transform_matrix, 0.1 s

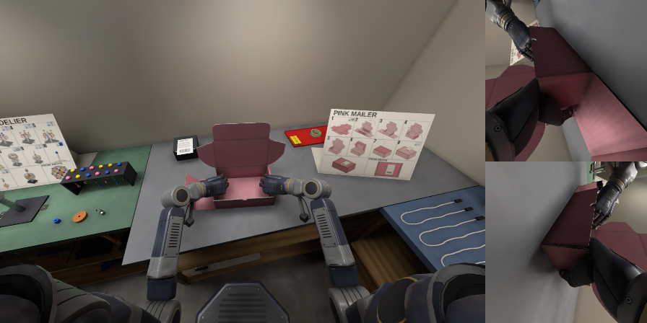R 520 -119 825, 67 1 -74, -3 100 -1, 4, tips 14 38 123, 23 56 125, 4 57 124, -12 58 121, -27 57 109. L 525 109 828, 75 7 -66, -6 100 3, 9, tips 14 -36 124, 19 -60 126, 6 -59 126, -13 -59 122, -26 -57 109. Base. Head 0 47. Camera 111 1 1424, 68 0 -73, 0 -100 0
right matrix: -0.739 -0.029 0.673 0.520 -0.028 1.000 0.011 -0.119 -0.673 -0.011 -0.739 0.825; gripper: 0.004; thumb: 0.014 0.038 0.123; index: 0.023 0.056 0.125; middle: 0.004 0.057 0.124; ring: -0.012 0.058 0.121; little: -0.027 0.057 0.109
left matrix: -0.656 -0.057 0.752 0.525 -0.012 0.998 0.065 0.109 -0.754 0.034 -0.656 0.828; gripper: 0.009; thumb: 0.014 -0.036 0.124; index: 0.019 -0.060 0.126; middle: 0.006 -0.059 0.126; ring: -0.013 -0.059 0.122; little: -0.026 -0.057 0.109
base: 0.000 0.000 0.000
head: 0.000 0.820

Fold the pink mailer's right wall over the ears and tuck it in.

right matrix: -0.718 -0.045 0.695 0.520 -0.033 0.999 0.030 -0.119 -0.695 -0.002 -0.719 0.817; gripper: 0.000; thumb: 0.019 0.068 0.108; index: 0.020 0.040 0.117; middle: 0.004 0.052 0.122; ring: -0.012 0.056 0.120
left matrix: -0.656 -0.055 0.753 0.525 -0.011 0.998 0.064 0.108 -0.755 0.034 -0.655 0.827; gripper: 0.014; thumb: 0.015 -0.032 0.125; index: 0.020 -0.060 0.126; middle: 0.005 -0.061 0.126; ring: -0.013 -0.061 0.122; little: -0.027 -0.063 0.109
head: -0.002 0.820
